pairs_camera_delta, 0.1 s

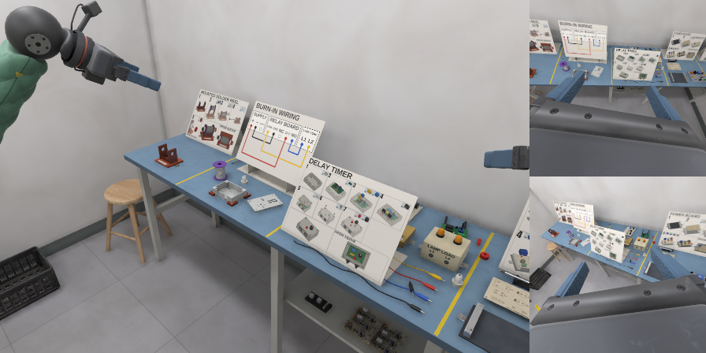R 351 -19 439, 12 -4 99, 99 5 -12, 110. L -269 -220 773, 65 16 74, 62 46 -64, 110. Base. Camera 840, -1 -87 -49

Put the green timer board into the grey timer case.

R: position x=+0 y=+0 z=+0 rotation rx=+0.1 ry=+0.0 rz=-0.1 | L: position x=+0 y=+0 z=+0 rotation rx=+0.0 ry=+0.0 rz=+0.0 | base forward=+27 left=+20 turn_left=-1.1
